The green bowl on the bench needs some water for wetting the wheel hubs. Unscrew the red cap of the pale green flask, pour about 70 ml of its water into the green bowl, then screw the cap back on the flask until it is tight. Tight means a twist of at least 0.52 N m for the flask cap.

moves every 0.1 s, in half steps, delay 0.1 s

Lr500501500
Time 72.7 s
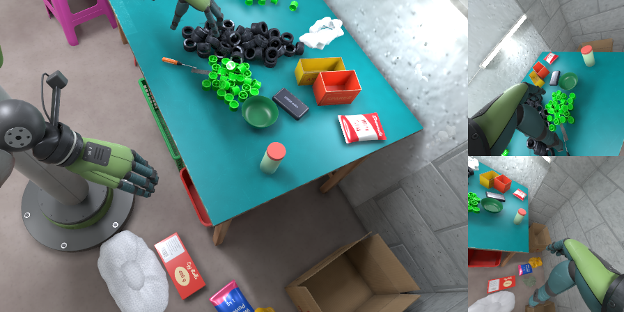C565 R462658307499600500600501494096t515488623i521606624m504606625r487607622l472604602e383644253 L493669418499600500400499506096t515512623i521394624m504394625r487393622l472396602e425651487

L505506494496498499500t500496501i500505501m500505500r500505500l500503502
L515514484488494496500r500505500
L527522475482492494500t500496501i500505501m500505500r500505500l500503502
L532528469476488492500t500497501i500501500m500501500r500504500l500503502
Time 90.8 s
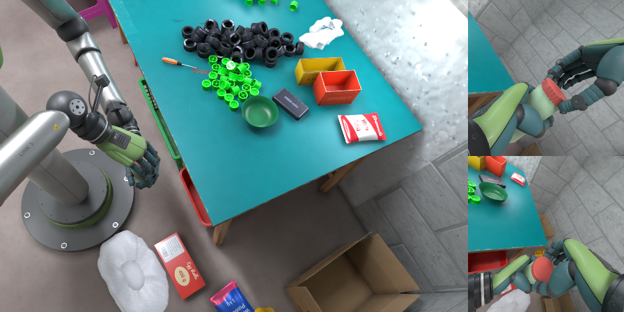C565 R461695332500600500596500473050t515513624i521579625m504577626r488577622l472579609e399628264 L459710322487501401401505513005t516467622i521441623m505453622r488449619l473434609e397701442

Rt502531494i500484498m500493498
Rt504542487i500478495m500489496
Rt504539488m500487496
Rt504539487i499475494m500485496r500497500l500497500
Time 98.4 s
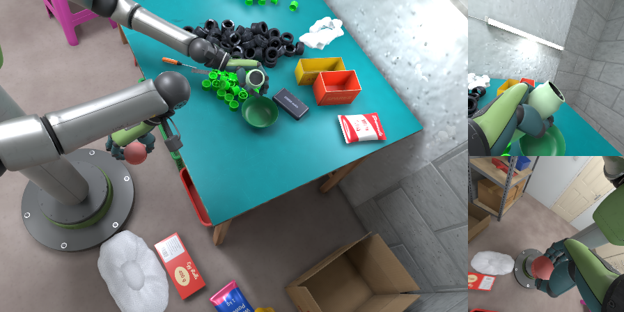C565 R461685332500600500404500472045t516518624i520579625m505577626r488571622l472573609e416622300 L545710400552551432415535461005t516467622i521442622m504453622r488449619l473434608e421687458

L543530546527498498500
L534524534521498499500
L526518525517498501500
L518512519513500500500
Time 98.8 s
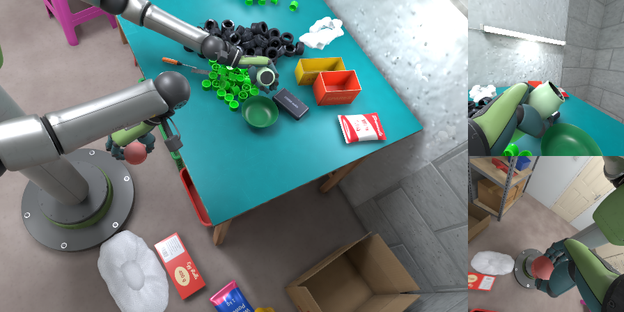C565 R461685332500600500404500472045t516518624i520579625m505577626r488571622l472573609e416622300 L554717409553562442415543468005t516467622i521442622m504453622r488449619l473434608e429683457

Rt501538487i500474494 L508506509t502475491i500509498m500501499r500501500l499501500
hold
L500500500502498501500
hold
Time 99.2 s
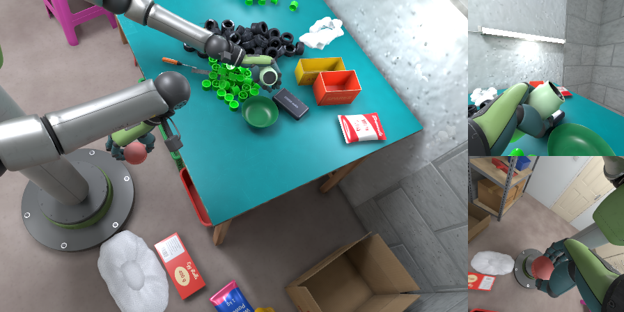C565 R461685332500600500404500472045t514518624i521579625m505578626r488571622l472573609e416622300 L556719411553564445416544470005t516467622i522441623m504453621r488449619l472434608e431681456

hold
L494502505507500500500
L487506510513500500500
L490512510521500499500l500502500
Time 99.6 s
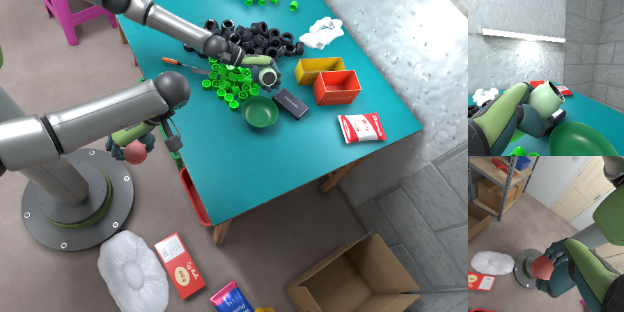C565 R461685332500600500404500472045t514518624i521579625m505578626r488571622l472573609e416622300 L555720412553566447416545471005t516467622i522441623m504453621r488449619l472434608e431682457

L498518506527500498500
L500520503528500499500
L500520503527500498500
L499516504527500498500
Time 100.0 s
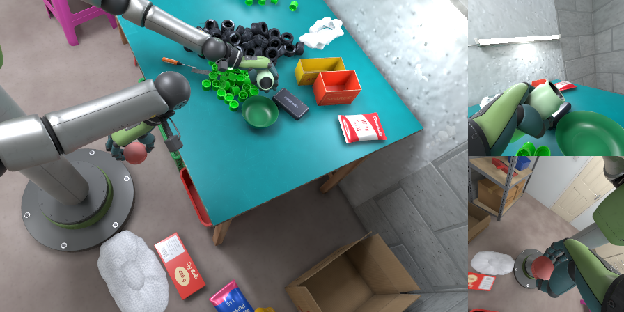C565 R461685332500600500404500472045t514518624i521579625m505578626r488571622l472573609e416622300 L554724414554574460416551480005t516467622i522441623m504453621r488449619l472435608e430682456

L501516506528500499500
L501514506526500500500
Rt504538487m500484495 L500512503520500500500
L499508502513500500500
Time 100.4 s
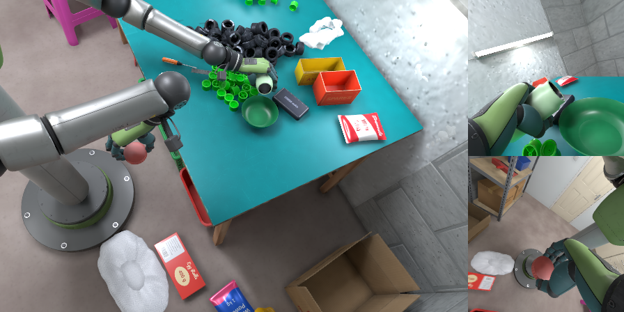C565 R461685332500600500404500472045t514518624i521579625m505578626r488571622l472573609e416622300 L554728416555579475417555490005t516467622i522441623m504453621r488449619l472435608e430683454

L499502502508500499500
L499502502506500499500
L500500500506500499500e503496502
L500500500506500499500e505496504
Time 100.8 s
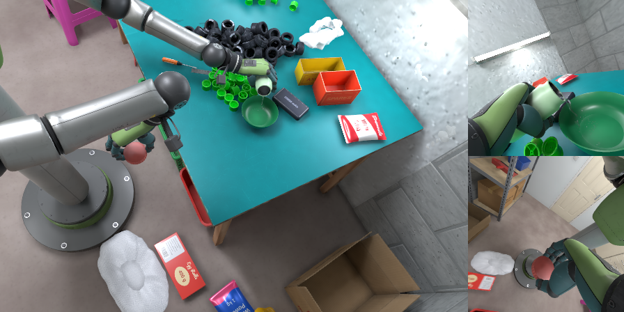C565 R461685332500600500404500472045t514518624i521579625m504578626r488571622l472573609e416622300 L554729416556580480417556494005t516467622i522441623m504453621r488449619l472435608e430684454

L500500500504500501500
L500502500504500501500
L499500502506500499500t501475491i499511496r500501500l501502500
Rt505538487 L499500502506500499500
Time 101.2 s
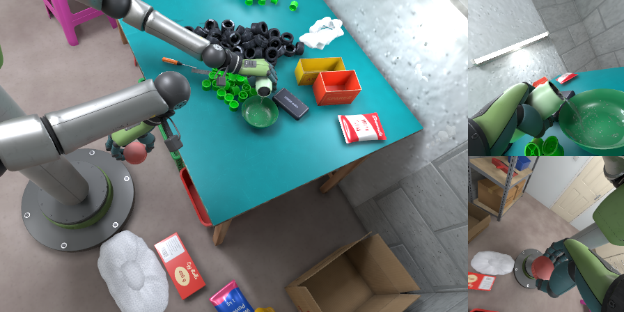C565 R461685332500600500404500472045t514518624i521579625m504578626r488571622l472573609e416622300 L554729416556581483418556496005t516467622i522441623m504453621r488449619l472435608e431683454

L500502500506500499500
L500502500506500502500
L500500500506500502500i499508498r501500500
L500500500506500499500
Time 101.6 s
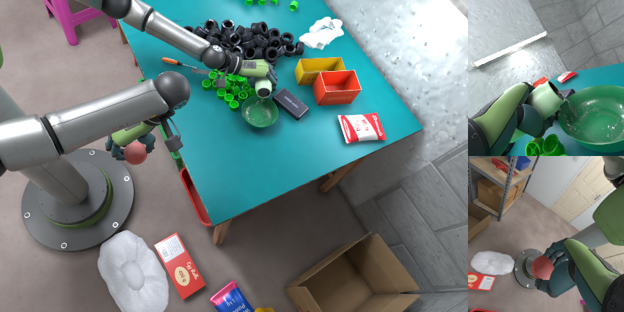C565 R461685332500600500404500472045t516518624i521579625m504577626r488571622l472573609e416622300 L554730417556582486417556498004t516467622i521443622m504453621r488449620l473435608e431683454

L500500500506500499500
L499500502506500499500i500510498m500499501r500503499
L500498500506500499500
L500500500504500501500
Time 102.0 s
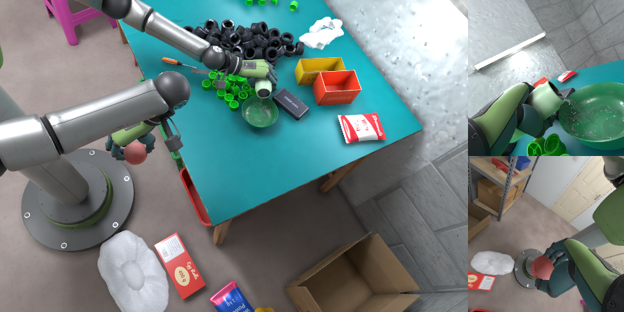C565 R461685332500600500404500472045t516518624i521579625m504577626r488571622l472573609e416622300 L554730417557582489418557501005t516467622i521441623m504453622r488449620l473435608e431683453

L500498500504500501500i500510497m500501500r500500501
L499498502506500499500
L500498500506500499500
L500500500504500501500i499510497r500499500
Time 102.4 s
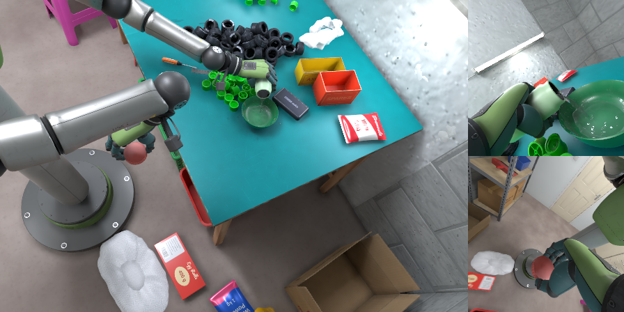C565 R461685332500600500404500472045t516518624i521579625m504577626r488571622l472573609e416622300 L554730417557582492418557503005t516467622i522441623m504453622r488448621l473435608e431683453

L500498500506500499500
L500498500506500499500
L498500499504500501500i499509497r500503498
L500500500506500499500
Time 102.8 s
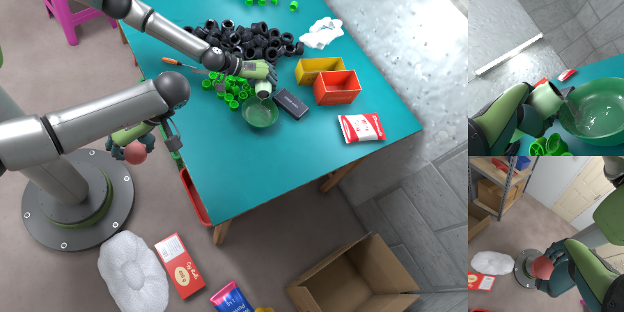C565 R461685332500600500404500472045t516518624i521579625m504577626r488571622l472573609e416622300 L554730417557582495418558505005t516467622i521441623m504453622r488447621l473435608e431683453

L500498500504500501500r500504498
L500498500494500501500
L500498500483500502500
L498498499475500503500t501475491i500510497m501501499r500500501
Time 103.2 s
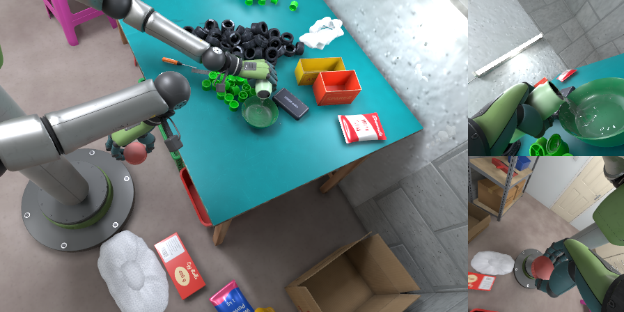C565 R461685332500600500404500472045t516518624i521579625m504577626r488571622l472573609e416622300 L554730417557582494418557504005t516467622i521442622m504453622r488450619l472435608e432683453

L498490499469500501500
L498486496468500503500
L499482494468500503500
L501480496468500503500i499509498r501500500
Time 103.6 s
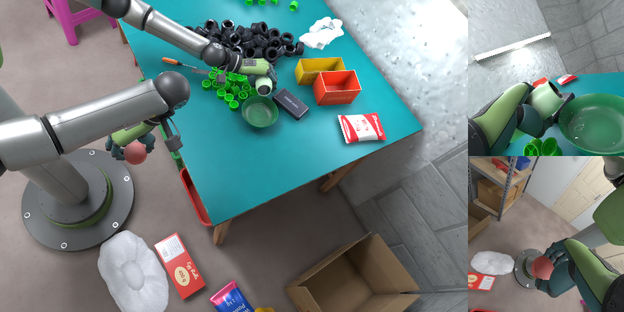C565 R461685332500600500404500472045t516518624i521579625m504577626r488571622l472573609e416622300 L554728415556579475417555491004t516467622i521442622m505453621r488448620l473435608e430683454

Rt502538487 L499480494469500504500
L498476496470500502500
L498474496469500501500i500511497m500499500r500503499
L499474494468500503500
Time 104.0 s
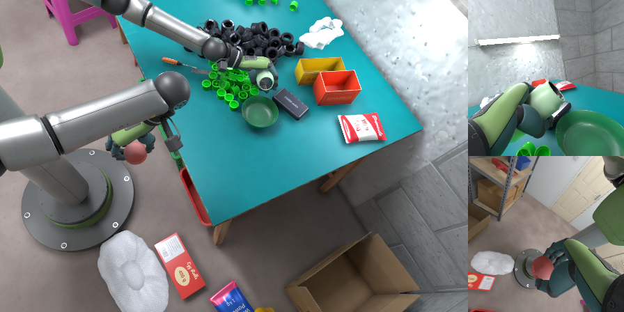C565 R461685332500600500404500472045t515518624i521579625m504577626r488571622l472573609e416622300 L554723414554572457416550478005t516467622i521441623m505453621r488447621l473435608e430682456

L496472489468502503500
L474466472468502503500i499510497m500501500r500501500
L451458452468500503500
L441454439466500504500
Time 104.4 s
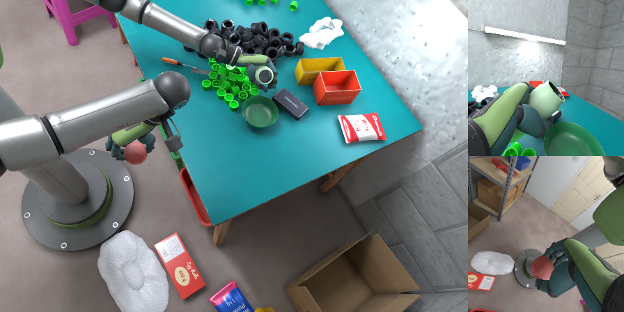C565 R461685332500600500404500472045t515518624i521579625m504577626r488571622l472573609e416622300 L550715408553560440415541466005t516467622i521441623m505453622r488448620l473435608e428682459

L438456437466502504500e454526500
L436464436469506504500e459520501
L437474434474512505500e468512503
L437484431478518506500e479502511
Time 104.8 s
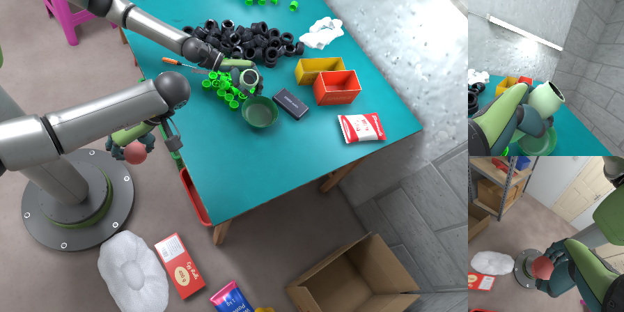C565 R461685332500600500404500472045t515518624i521579625m504577626r488571622l472573609e416622300 L536706394549545426413529460005t516467622i521441623m505453622r488448621l473435608e418688459

L435492430482524507500e491490521
L435500430487528507500e504480528
L435506430490532507500e515474529
L437508428491534508500e525470527
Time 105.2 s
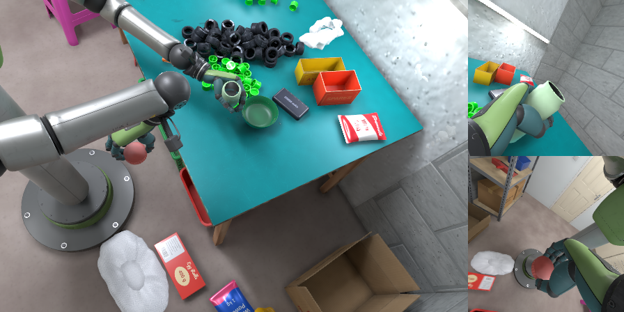C565 R461685332500600500404500472045t515518624i521579625m504577626r488571622l472573609e416622300 L521705378532537413406519473005t516467622i521441623m505453622r488448621l473435608e415687462

L437508428491534508500m500499500r500501499e531470522
L437508428491534508500
L438508430491532508500
L438508430490534507500r500503499
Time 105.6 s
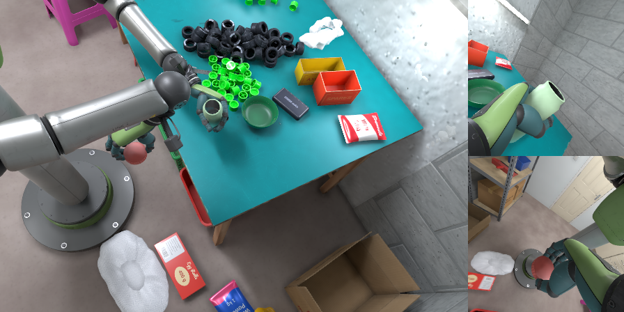C565 R461685332500600500404500472045t515518624i521579625m504577626r488571622l472573609e416622300 L506706362507531405401512496005t516467622i521441623m505452622r488448620l473435608e420681466

L438508430490534507500e546478490
L439508428491534508500t504468486i499516494m500506498r500502500l500500501
L438508427491534508500
L438508427491534508500
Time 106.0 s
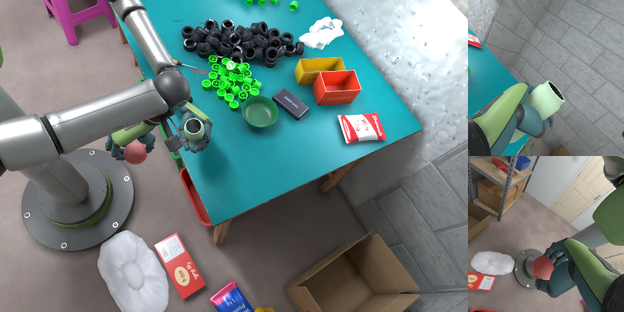C565 R461685332500600500404500472045t515518624i521579625m504577626r488571622l472573609e416622300 L491708346482522404402507520003t516466621i520443622m505455621r488449620l472434609e430677464

L438510427491532508500
L438508427491532505500i500513496r501503499l501503500
L438508427491532505500
L446506436494528505500
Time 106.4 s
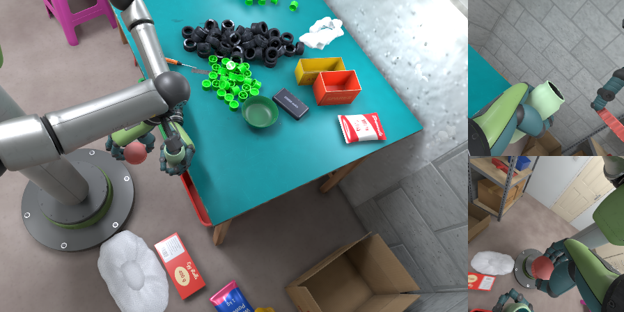C565 R461685332500600500404500472045t515518624i521579625m504577626r488571622l472573609e416622300 L476710330458513410410504543002t517467621i519443622m505456621r488450620l472434609e439676455

L454506445495522506500
L466504459496516505500
L475502470496512502500
L488500486
